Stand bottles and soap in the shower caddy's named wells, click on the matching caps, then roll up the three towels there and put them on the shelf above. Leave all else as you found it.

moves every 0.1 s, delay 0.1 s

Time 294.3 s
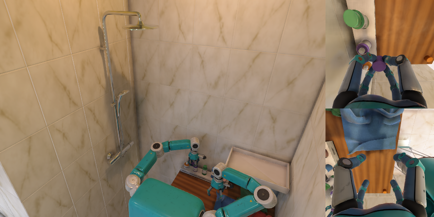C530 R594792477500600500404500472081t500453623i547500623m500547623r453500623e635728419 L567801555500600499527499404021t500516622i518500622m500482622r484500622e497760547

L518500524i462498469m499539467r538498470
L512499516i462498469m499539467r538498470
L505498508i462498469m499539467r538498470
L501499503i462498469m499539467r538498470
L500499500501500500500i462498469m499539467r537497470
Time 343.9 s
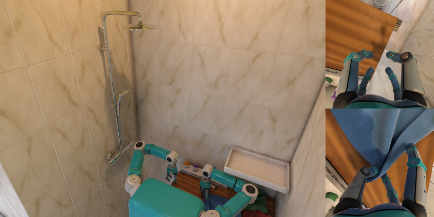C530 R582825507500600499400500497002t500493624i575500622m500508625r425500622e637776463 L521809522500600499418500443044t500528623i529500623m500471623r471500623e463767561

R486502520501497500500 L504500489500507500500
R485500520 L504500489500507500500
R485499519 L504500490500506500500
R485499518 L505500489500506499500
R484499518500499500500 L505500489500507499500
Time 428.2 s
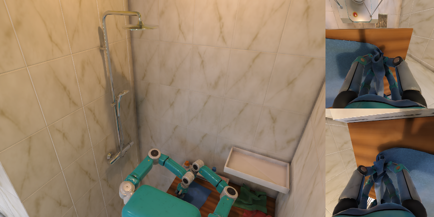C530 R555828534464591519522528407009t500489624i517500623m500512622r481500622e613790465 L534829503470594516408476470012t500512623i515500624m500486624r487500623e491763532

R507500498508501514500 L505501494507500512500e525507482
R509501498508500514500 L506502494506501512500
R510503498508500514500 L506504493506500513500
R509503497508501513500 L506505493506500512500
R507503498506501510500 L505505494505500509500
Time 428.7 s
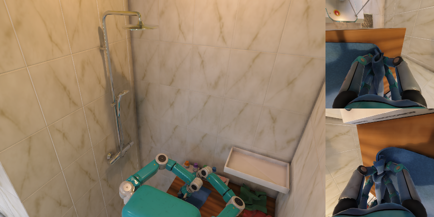C530 R558830532444577531513545412009t500489624i516500623m500512621r481500622e622801454 L537831501451582528415460466012t500512623i515500623m500486624r488500623e503767521

R505501500504500507500m500487493 L503503495503500506500
R503499501
L499500497
R501498501501501500500
hold
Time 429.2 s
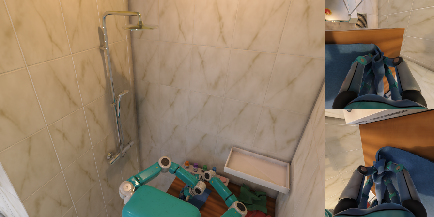C530 R559831532439572533510549413009t500489624i516500623m500512621r481500622e623805451 L538831500447579530417457465012t500512623i515500623m500486624r488500623e506768518

hold
Rt500511493i483500492m500488493r515500493 L500499497t500489494i482500491m500519490r515500492
R502498501t500503496i492500495m500496497r508500496 Lt500497497i491500495m500509494r506500496
R503498500500500499500t500490499i504500499m500509501r497500500 L501499497499500499500t500509499i505500498m500494498r492500499
R503498499t500484500i511500501m500516502r491500501 L501499497498500498500t500516500i513500499m500486499r485500500e498495501
R502498498500500499500t500483501i512500501m500517502r491500501 L501499498498500497500t500516501i514500500m500486500r484500501e500494500
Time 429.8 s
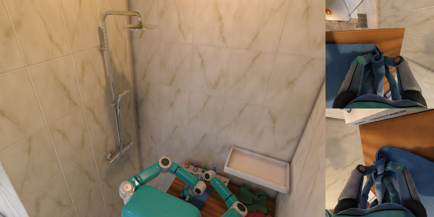C530 R560831532439572533510549413019t500484623i519500622m500516622r479500623e623804450 L538832500447580530416457465020t500517622i518500623m500483623r484500622e506767518

R501498497500500499500t500489500r492500500 L502498499t500512500m500489500r487500501
R501498497499500498500t500497500i504500500m500505500r497500500 L502498499499500498500t500504500i505500500m500495500r495500500
R502497497m500501500 L503498499499500498500t500499500i501500500m500499500e499495501
R501498497m500499500 L502499500499500498500t500499500i498500500m500502500r502500500e499493499
Lt500495499i492500498m500508498r508500498e500498500
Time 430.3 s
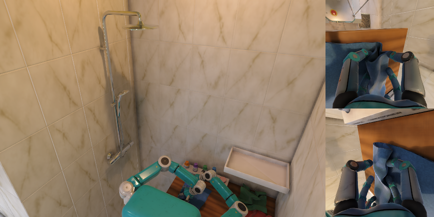C530 R561830531441574533511548413045t500471623i529500623m500529623r471500623e624803450 L540831500450582528415460466045t500529623i529500623m500471623r471500623e506765518

R500499499 L500498499t500491497i486500496m500514496r514500496
Li489500496r512500496
Lt500496499i495500499m500505499r505500499
Lt500500501i500500501m500500501r500500501
Li502500502m500497502r497500502
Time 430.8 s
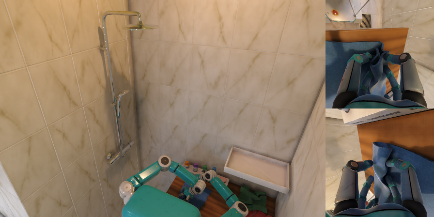C530 R561830531441574533511548413044t500471623i529500623m500528623r471500623e624803450 L540831499451583527415460466024t500521621i517500620m500483620r483500620e506765518

Li502500502
Lt500501501r498500501
Li501500501
Li501500501m500499501r499500501
Lr499500501
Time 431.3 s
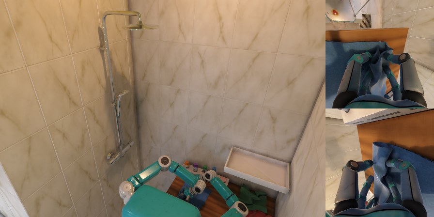C530 R561830531441574533511548413044t500471623i529500623m500528623r471500623e624803450 L540831499451583527415460466030t500523623i521500623m500480623r479500623e506765518

Lm500499501
hold
Rt500499500m500501500r499500500
R500497499499500498500t500491500i509500500m500509500r491500500 L500497499499500498500t500502500i502500500m500498500r498500500
R501494498498500495500t500489500i511500500m500511500r489500500 L501494498498500496500t500508501i509500501m500490501r491500501e495490503
R503489498496500492500 L503489497497500493500t500515501i516500501m500483501r484500501e495483502
R505485497494500489500 L505485495495500491500t500514500i517500500m500483500r484500500e492481504
R504485498493500487500 L504484495494500489500
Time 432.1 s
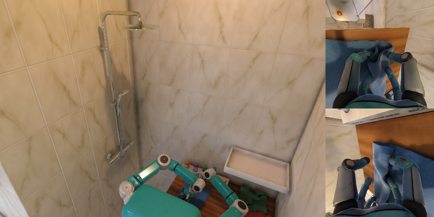C530 R562828530447580529515542411064t500461623i539500623m500538623r461500623e624797453 L541829499457587524412466468051t500533624i531500624m500469624r469500624e503759519

R502486499493500486500 L501486497494500488500i506500499
R499489500493500486500 L499489498494500488500
R498493500493500486500 L498493499494500489500
R497496501493500486500 L498495500493501489500
R497496502493500486500 L497496501493500489500
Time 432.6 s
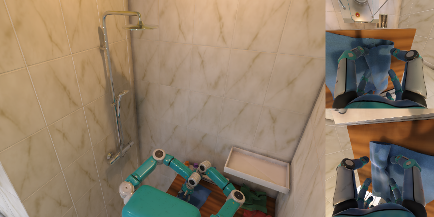C530 R564823530469594517523525406066t500460623i540500623m500539623r460500623e617784462 L542824497477596513406481471066t500539623i540500623m500460623r461500623e493756528

R496496502493500487500 L496496501494500489500e477506519
R496496501493500487500 L496496501494500489500e477507518
R495496501493500486500 L496496501494500488500e476507517
R495496501493500486500 L495496502494500488500
R495497501493500486500 L495496502494500489500
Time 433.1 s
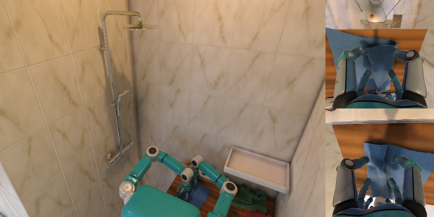C530 R562821531494600504527505404066t500460623i540500623m500539623r460500623e605776471 L541822498498600502404499473066t500539623i540500623m500460623r461500623e481759537

R496497502493500486500 L496496501494500489500
R497497502494500488500 L496497500495500490500
R497497501495500492500 L497497501496500493500
R498497500497500495500 L499498500497500496500
L499498499
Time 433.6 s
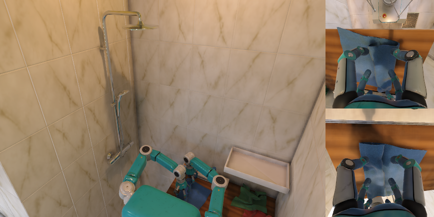C530 R561820531513599492526488404066t500460623i540500623m500539623r460500623e594772477 L539821499515599492405512472066t500539623i540500623m500460623r461500623e471762542

hold
R500499499
hold
hold
R500500499502500502500t500505500i495500500m500495500r505500500 L502501499502500502500t500495500i495500500m500505500r505500500
R501503498503500505500 L505503498503500505500
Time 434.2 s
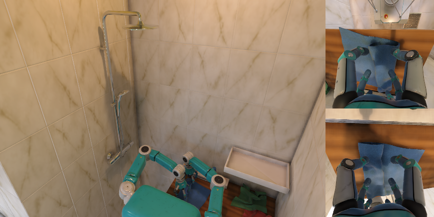C530 R561820532514599492526489404064t500461623i539500623m500539623r461500623e594772476 L539821499514599492405512472064t500538623i539500623m500461623r461500623e472762542

R504506497505500509500t500505500i495500500m500495500r505500500 L509506496505500508500t500495500i495500500m500505500
R505508497506500512500t500505500i494500500m500495500r505500500 L511508496506500511500t500495500i495500500m500505500r505500500
R504508496507500513500t500501500i498500500m500498500r502500500 L512509496506500512500t500496500i495500500m500505500r505500500
R504509496507500513500t500505499i492500498m500492498r508500498 L512509496507500512500m500504499
R504509497506500512500t500502500i498500500m500497500r503500500 L511509496507500511500t500494499i491500498m500510498r509500498
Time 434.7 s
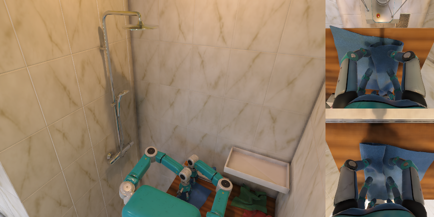C530 R562825530496600503527504404052t500467623i533500623m500533623r467500623e607779470 L544826498497600501404498473050t500531623i532500623m500468623r468500623e487761534

R503510498505500510500t500505499i494500499m500494499r506500499 L510510496506500511500t500498500i497500500m500503500r503500500
R501511499504500507500t500499500i501500500m500501500r499500500 L506512498504500508500t500501501i501500501m500499501r499500501
R500512499502500504500t500499500i501500500m500501500r499500500 L502513499503500504500t500502501i503500501r497500501
R500510499501500502500 L500511499502500502500
R500507499501500502500 L500507499m500499500r499500500
